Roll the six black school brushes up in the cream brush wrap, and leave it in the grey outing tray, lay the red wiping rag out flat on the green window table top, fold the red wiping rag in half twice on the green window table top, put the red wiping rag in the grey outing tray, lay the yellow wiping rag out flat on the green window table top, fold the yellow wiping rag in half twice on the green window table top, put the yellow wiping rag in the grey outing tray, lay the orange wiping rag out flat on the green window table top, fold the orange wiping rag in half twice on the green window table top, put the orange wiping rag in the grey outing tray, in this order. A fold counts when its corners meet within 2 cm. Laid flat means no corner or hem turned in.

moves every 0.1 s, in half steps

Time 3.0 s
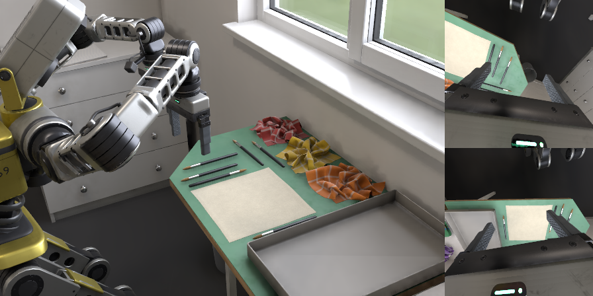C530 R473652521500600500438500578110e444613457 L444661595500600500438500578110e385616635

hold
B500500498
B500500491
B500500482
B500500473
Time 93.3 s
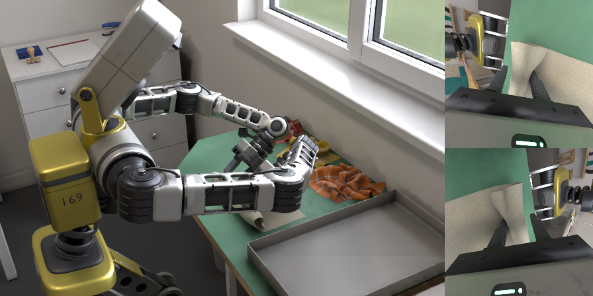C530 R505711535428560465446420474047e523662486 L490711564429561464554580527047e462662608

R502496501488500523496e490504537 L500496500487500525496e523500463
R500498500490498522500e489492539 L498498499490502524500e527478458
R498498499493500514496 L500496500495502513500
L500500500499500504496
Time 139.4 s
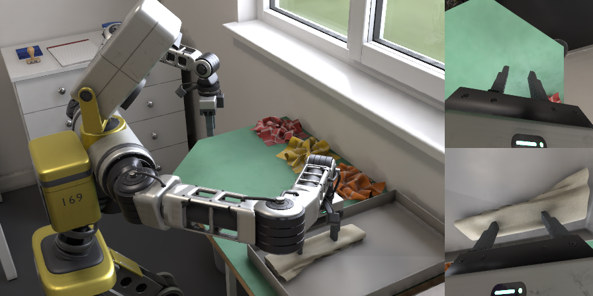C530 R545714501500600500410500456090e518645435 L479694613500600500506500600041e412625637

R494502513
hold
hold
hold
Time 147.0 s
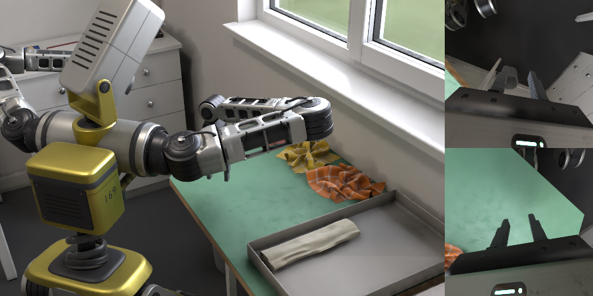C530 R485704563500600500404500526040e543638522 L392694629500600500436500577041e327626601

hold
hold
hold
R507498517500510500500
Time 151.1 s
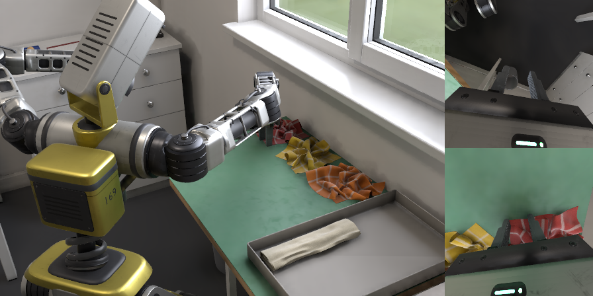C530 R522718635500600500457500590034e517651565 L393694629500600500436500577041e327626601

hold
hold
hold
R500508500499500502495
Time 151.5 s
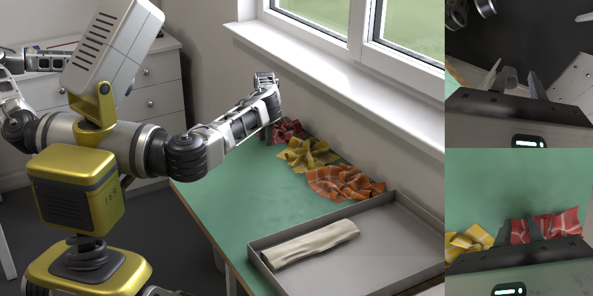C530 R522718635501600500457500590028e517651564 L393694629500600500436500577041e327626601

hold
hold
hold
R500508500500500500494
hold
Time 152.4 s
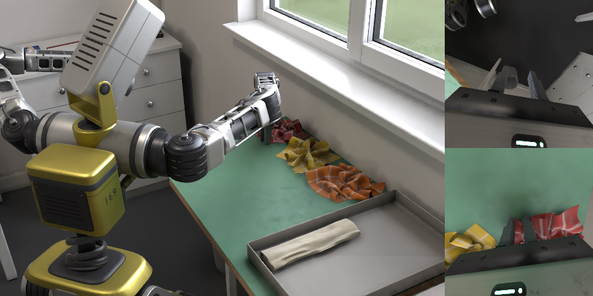C530 R522718635501600500457500590017e517651564 L393694629500600500436500577041e327626601

hold
hold
R500508500499500502494
hold
hold
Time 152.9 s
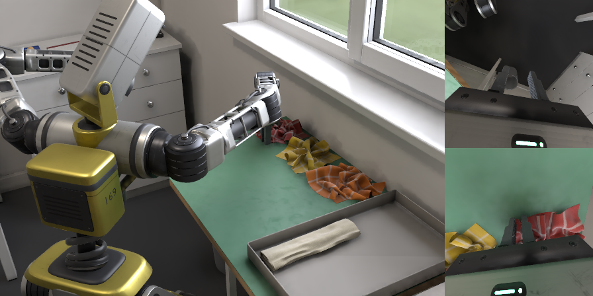C530 R522718635500600500457500590012e517651564 L393694629500600500436500577041e327626601

hold
R500508500500500500494
R500508500500500500494
hold
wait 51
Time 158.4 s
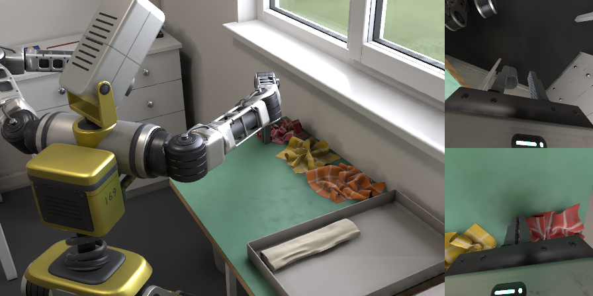C530 R522718636500600501457500590004e517651564 L393694629500600500436500577041e327626601

R497500497503498499500
R492492491505498498500
R491482484508500496495
R488474479508500496500
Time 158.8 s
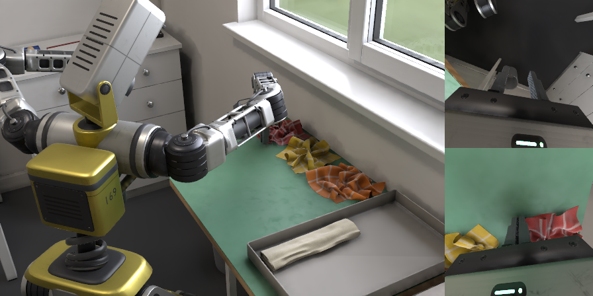C530 R521716634502600504457497590000e522648561 L393694629500600500436500577041e327626601

R488474475508500494500
R487476470508500494500
R489482475
R494492487502500501500
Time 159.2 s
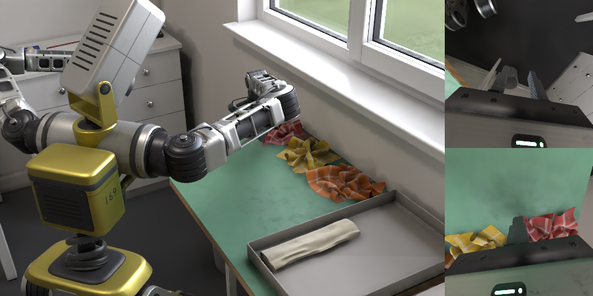C530 R518711628506599509456494590000e528643553 L393694629500600500436500577041e327626601

hold
R500500500500500500500
hold
hold
R502504505497500503500
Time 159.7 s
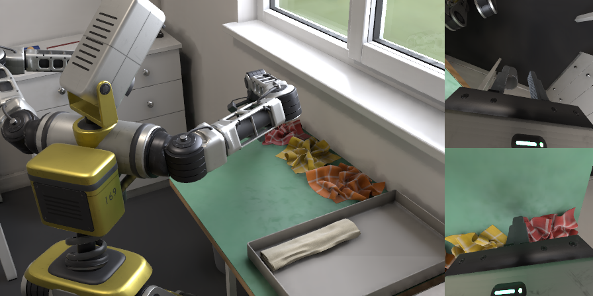C530 R518711628506599510456494590000e529643553 L393694629500600500436500577041e327626601

R504510512492500504500
R504518514490500505500
R502522511492498506500
R504522508492498506500
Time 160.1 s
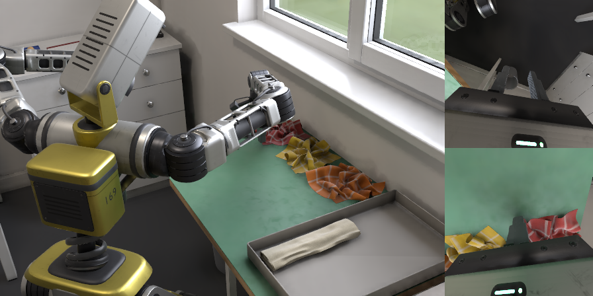C530 R519714630502600504456498590000e525646558 L393694629500600500436500577041e327626601

R502520505492500504500
R499516504
R500512500
R503508499500500500500
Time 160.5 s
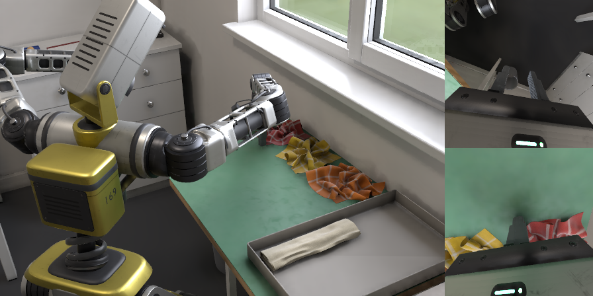C530 R519718631500600500456500590000e522649560 L393694629500600500436500577041e327626601

R502508501
hold
R498504499
R496504494
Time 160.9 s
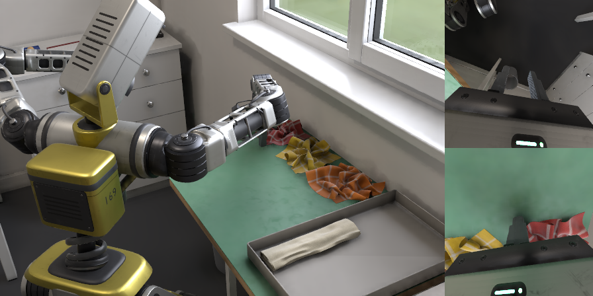C530 R519718631500600500456500590000e522650560 L393694629500600500436500577041e327626601

R493504489
R490504486
R487504483
R486504480
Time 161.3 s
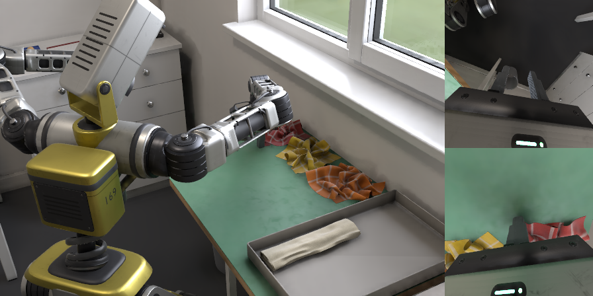C530 R517718629500600500456500590000e524649558 L393694629500600500436500577041e327626601

R484504478
R482504477
R482504477
R482504477e510492489
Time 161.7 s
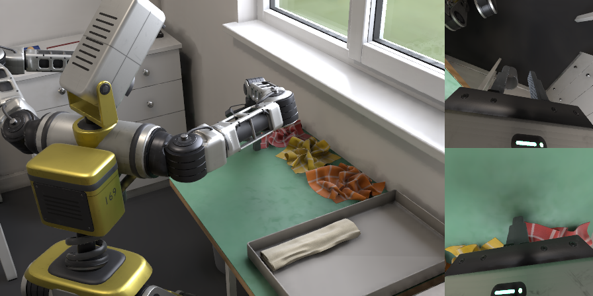C530 R514718624500600501456500590000e527648555 L393694629500600500436500577041e327626601

R482504477e511492487
R484504478e510496489
R487506481e508496490
R489504483
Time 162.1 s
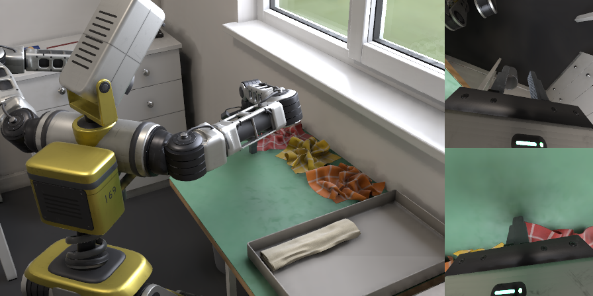C530 R511718620500600501456499590000e529646552 L393694629500600500436500577041e327626601

R490504486
R494500492
R497494497498500499510
R497486501500500500508
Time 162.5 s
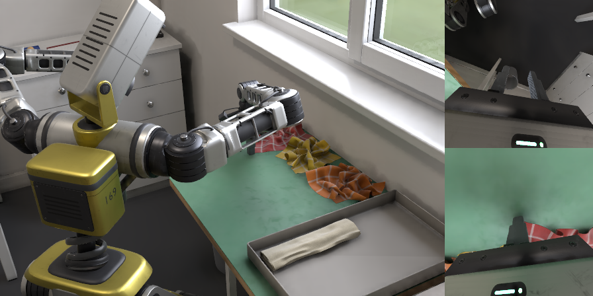C530 R509718618500600500456500590002e530645551 L393694629500600500436500577041e327626601

R497478503500500500521
R497476501
R497478501499500502530
R497482501
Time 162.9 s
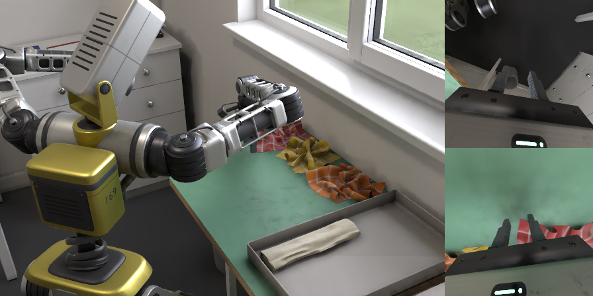C530 R509713619500600500456500590040e530644551 L393694629500600500436500577041e327626601

R499486502500500500500
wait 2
R500500500
hold
R502500501500502500500
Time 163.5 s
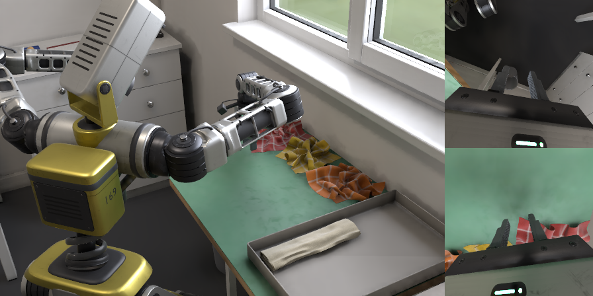C530 R508711619500600500456500590040e530643551 L393694629500600500436500577041e327626601

R504500508500510500500
R507500515500518500500
R512504521500522500500
R515508524500522500500
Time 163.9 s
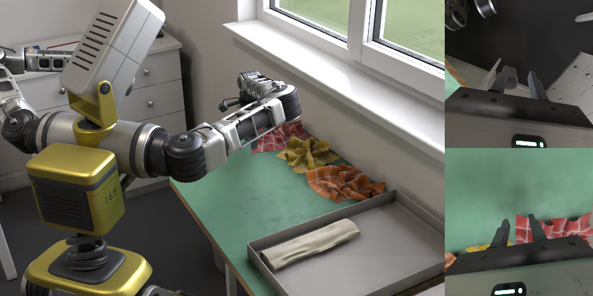C530 R510711622500600500466500594040e528644553 L393694629500600500436500577041e327626601

R514514522500522500500
R509520518500522500500
R504522512500524500500
R502520505500522500500
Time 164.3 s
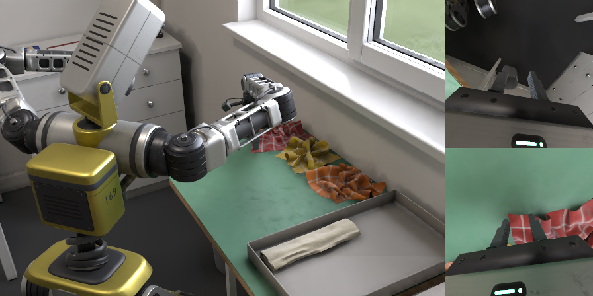C530 R512715626500600500483500598040e526646556 L393694629500600500436500577041e327626601

R502516501501514498500e497498501
R502512501
R499508502502500501500
R500510500
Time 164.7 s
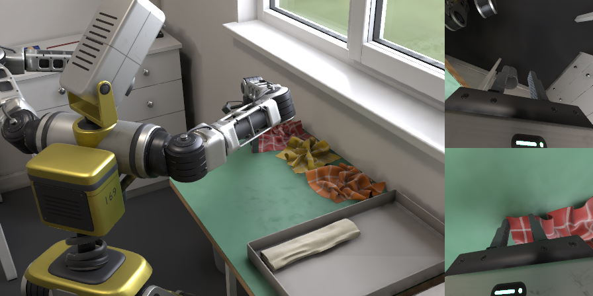C530 R512718626500600500489500599040e525646557 L393694629500600500436500577041e327626601

hold
hold
hold
R501506498500500500493
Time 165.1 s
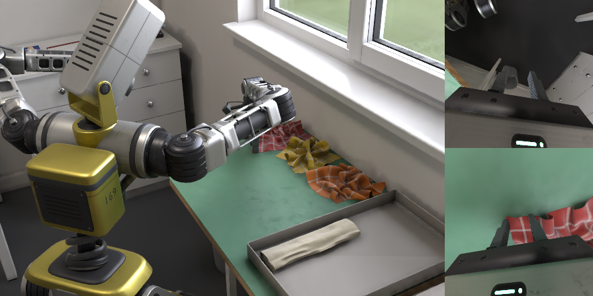C530 R512718626500600500489500599038e525647557 L393694629500600500436500577041e327626601

hold
hold
hold
R500506500498500499495
hold
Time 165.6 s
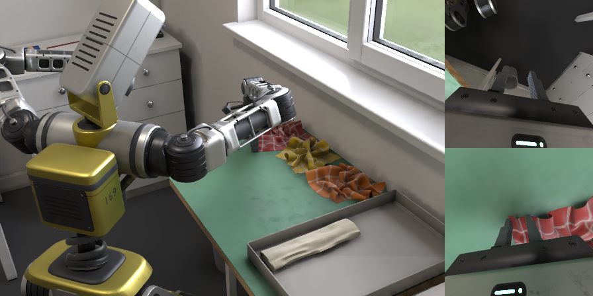C530 R512718626500600500489500599028e525647557 L393694629500600500436500577041e327626601

hold
hold
R501506498500500500495
hold
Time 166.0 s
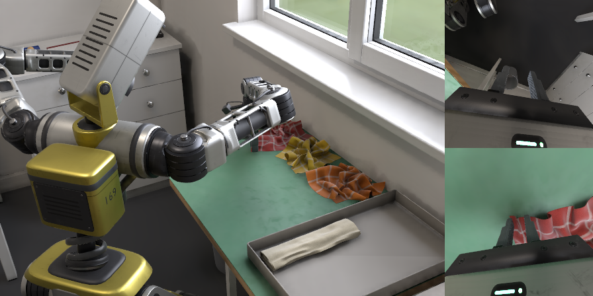C530 R512718626500600500489500599023e525647557 L393694629500600500436500577041e327626601

hold
hold
R501506498499498502494
hold
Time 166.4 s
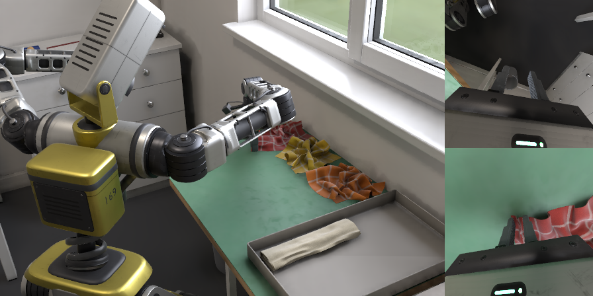C530 R512718626500600500488500599017e525647557 L393694629500600500436500577041e327626601

R501506498500500500500
hold
R501506498498500499494
hold
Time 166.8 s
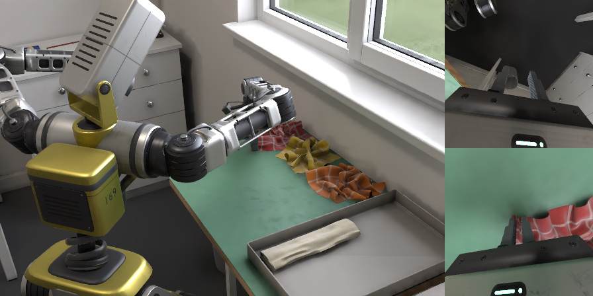C530 R512718626500600500489500599012e526647557 L393694629500600500436500577041e327626601

R500506500
hold
R501506498500500500494
R501506498500500500494
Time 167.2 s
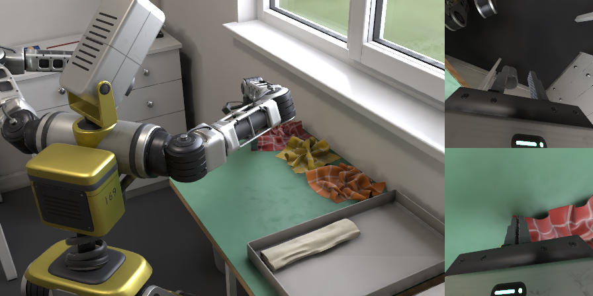C530 R512718626500600500489500599003e525647557 L393694629500600500436500577041e327626601

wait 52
R501500498
R501494498
R501484498503498499495
R499478496508496496500
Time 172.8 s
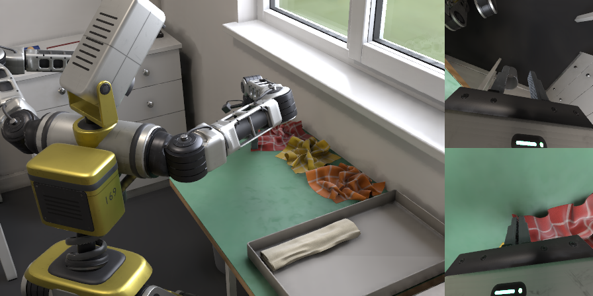C530 R512716625501600502488499599002e526646556 L393694629500600500436500577041e327626601

R497476490513496494500
R496476488515494493500
R495478484516494491500
R496480480516494491500
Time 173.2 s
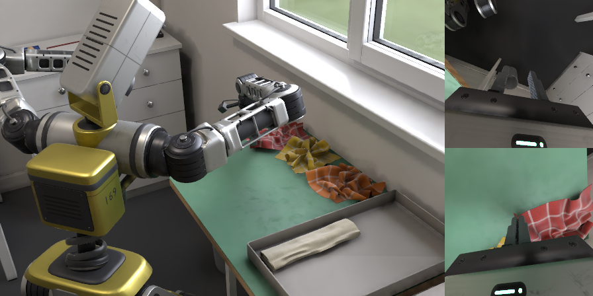C530 R511711622507599513483488598002e531642550 L393694629500600500436500577041e327626601

R495484477517494493500
R495486477517494493500
R495488477516494491500
R496490480516494491500
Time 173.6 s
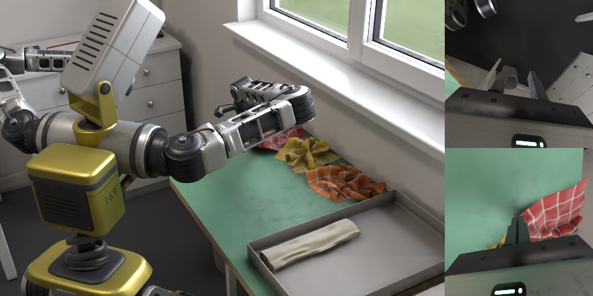C530 R510708618512596526478477595002e536639542 L393694629500600500436500577041e327626601

R498494482515492493500e515492469
R496496486515494493500e510492476
R496498492
R499500497
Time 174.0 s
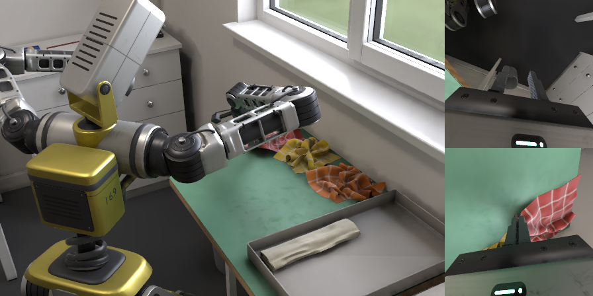C530 R510707615515593534474471592002e538638537 L393694629500600500436500577041e327626601

hold
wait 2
R500500500501498498500
R499500502 B500500498
R497500503 L502500501 B500500496
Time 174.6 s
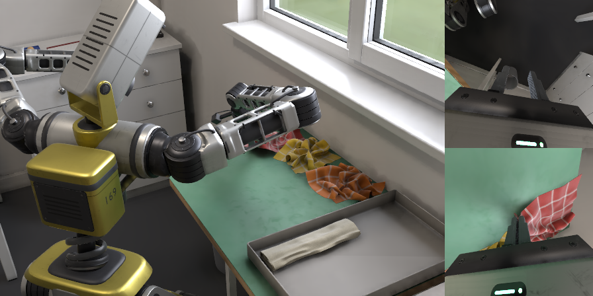C530 R510707615515593534473471592002e538638537 L393694629500600500436500577041e327626601

R496500505 L506500502500502500500 B500500494
R494500506500498500500 L508500501 B500500493
R491500508 L508500501500502500500 B500500490
R489500509500496500500 L508500501 B500500488
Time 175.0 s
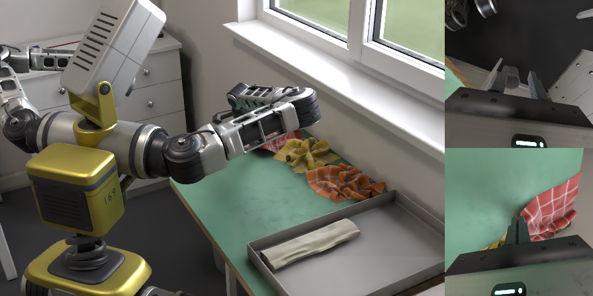C530 R511707614516593534474471592002e538638535 L397694630500600500439500579041e331626604

R487500513 L508500501500502500500 B500500486
R484500516502496501500 L508500501 B500500485
R481500519502494501500 L506500502500502500500 B500500483
R480500521500494500500 L506500502 B500500481
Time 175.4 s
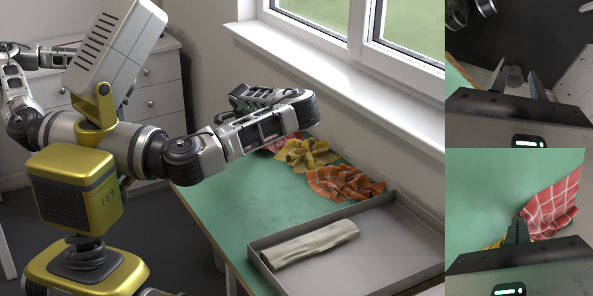C530 R512707613516593534475470592002e537638533 L404694631500600500443500582041e336626608

R478500522500494500500 L506500500500502500500 B500500480
R473500523500492500500 L506500500 B500500479
R472500526500492500500 L504500499 B500500478
R471500528500492500500 L504500499 B500500477
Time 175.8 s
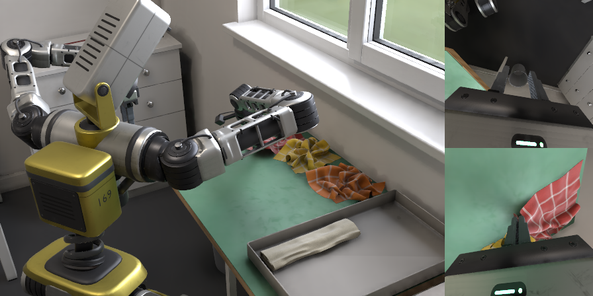C530 R513707612517593534476470593002e536639531 L412694631500600500449500586041e344625613

R469500530500490500500e483496530 L504500499500502500500 B500500477
R467500529500490500500e480492533 B500500476
R468500531502490501500 L502500501 B500500475
R468500531502490501500 B500500475
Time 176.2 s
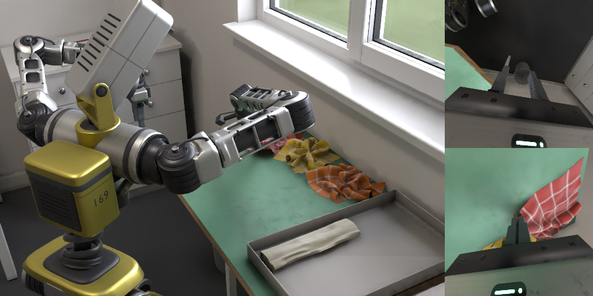C530 R514707612517593534476470593002e533638529 L421694631500600500457500590041e352625618

R468500533500490500500 L502500501 B500500476
R463500534500490500500 B500500476
R465500535500490500500 B500500477
R468500531500492500500 L498500499 B500500477
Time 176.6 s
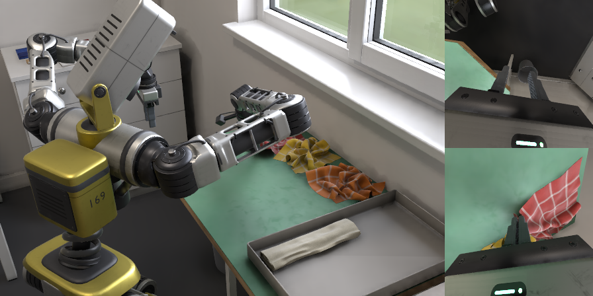C530 R514707612516593534476470593002e531639528 L430694630500600500463500593041e360625622

R466500531500492500500 B500500478
R466500531502490501500 L497500501 B500500479
R469500530502490501500 L496500501500498500500 B500500480
R471500528500492500500e480496529 L496500501 B500500481
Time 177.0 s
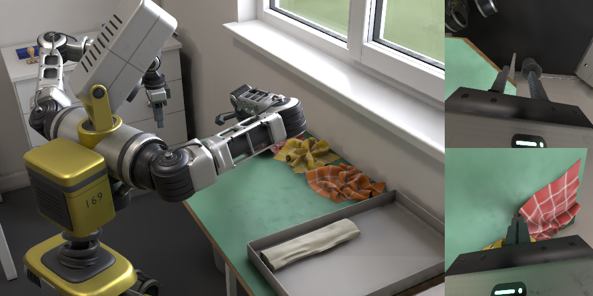C530 R513708612516593534476470592002e528641527 L437694629500600500469500595041e366625626

R472498526500492500500 L496500501 B500500483
R475498525500492500500 L495500502 B500500485
R475500523500492500500 L493500502500498500500 B500500487
R478500522500494500500 L494500500 B500500488
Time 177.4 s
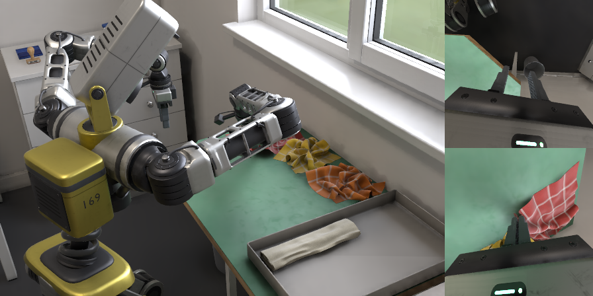C530 R512707613516593534475471592002e525640527 L441694629500600500472500596041e370626628

R481500519500496500500 L494500500500498500500 B500500490
R484500516500496500500 L493500502 B500500492
R485500514500496500500 L492500504500498500500 B500500494
R488500511500496500500 L491500501
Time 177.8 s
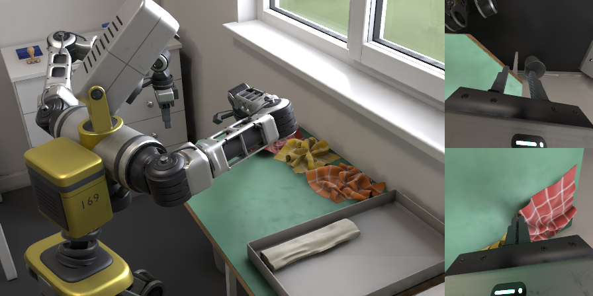C530 R511707614516593534475471592002e523641528 L443694628500600500473500596041e372626629

R490500509 L491500501500498500500
R491500508502498501500 L493500502 B500500499
R494500506 B500500497
R496500505500498500500 L502500501 B500500495
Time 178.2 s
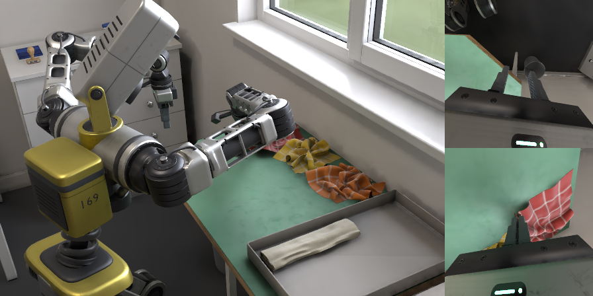C530 R510707615515593534474470592002e522642529 L442694628500600500473500596041e371627629

R494500506 L504500499 B500500494
R494500506500498500500 L505500498 B500500493
R491500508500496500500 L505500498 B500500491
R489500509 L507500498500502500500 B500500489
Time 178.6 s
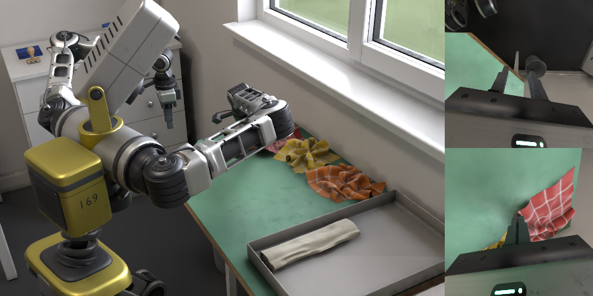C530 R511707615515593534474470592002e522642528 L445694627500600500475500597041e374626630

R487500513500496500500 L507500498 B500500488
R487500514501496498500 L505500498500502500500 B500500487
R484500516500496500500 L504500499 B500500486
R480500516500494500500 L504500499 B500500485
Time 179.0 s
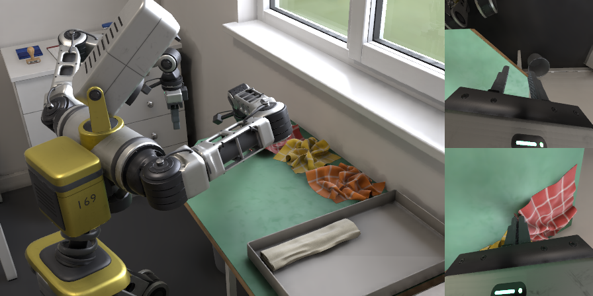C530 R511707614516593534475471592002e520643527 L451694626500600500480500598041e380626631

R481500519502494501500e485494518 L504500499500502500500 B500500484
R478500520502494501500e485496518 L504500499 B500500483
R478498520500494500500 L503500499 B500500482
R478500522500494500500 L503500499 B500500482
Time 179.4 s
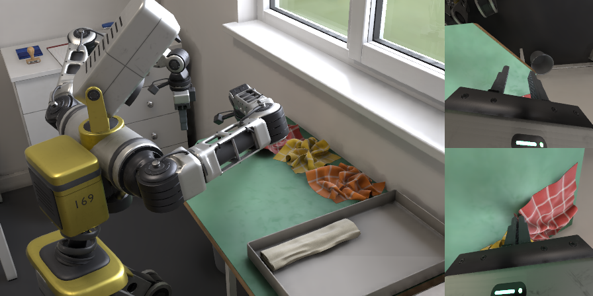C530 R512707613516593534475470592002e518642525 L457694624500600500486500599041e387626633

R475500523500494500500 B500500482
R473500523500492500500 B500500482
R475500523500492500500 B500500482
R475500523500492500500 B500500483
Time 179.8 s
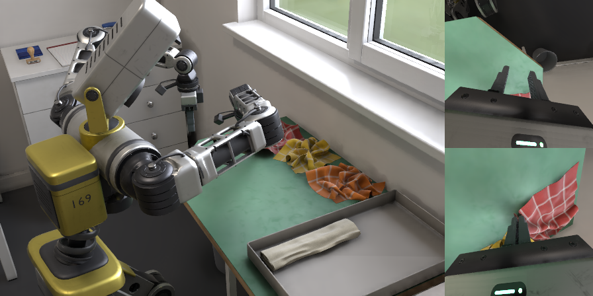C530 R512707613516593534475471592002e515644524 L463694621500600500491500600041e394626634

R475500525500494500500 B500500483
R475500523501494498500 L498500499 B500500484
R478500522503492499500 L497500501 B500500485
R478500522502492501500 L497500501 B500500486
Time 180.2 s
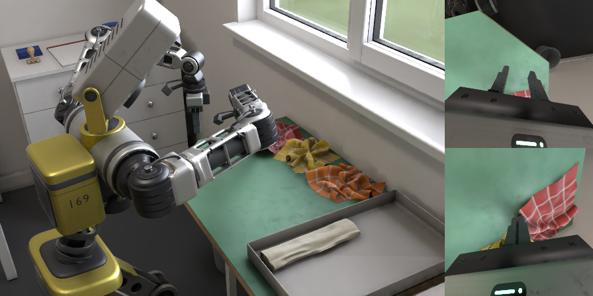C530 R512707613516593534475470592002e512645524 L468694619500600500496500600041e399626635

R478500522500494500500 L497500501 B500500487
R478500520500496500500 L497500501 B500500488
R482500517500496500500 L495500502500498500500 B500500489
R484500516500494500500 L495500502 B500500490
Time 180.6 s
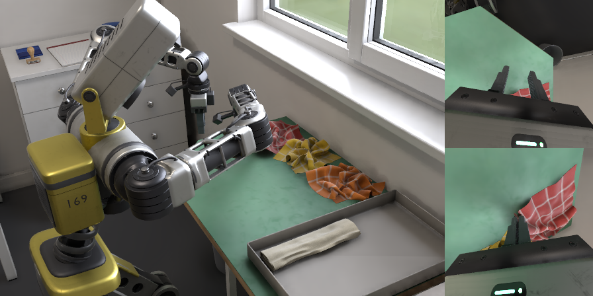C530 R511707614516593534475470592002e509646524 L471694617500600500499500600041e403626636

R485500514 L495500502 B500500492
R485500512500496500500 L495500502500498500500 B500500494
R488500511500496500500 L494500504 B500500496
R490500509 L494500504
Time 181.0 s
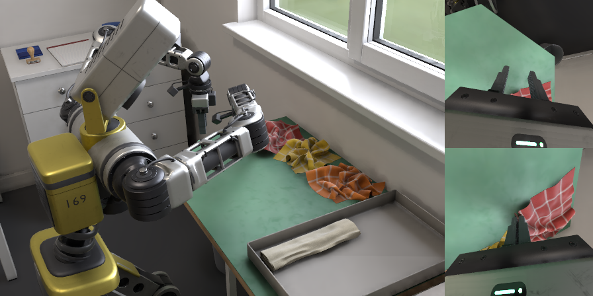C530 R510707615515593534473471592002e506647525 L472694617500600500500500600041e404626636

R493500508500498500500 L495500502500498500500
R494500506e492492506 L495500502 B500500499
R496500505500498500500e494494504 L497500501e496496499 B500500497
R496498505 L503500499 B500500496
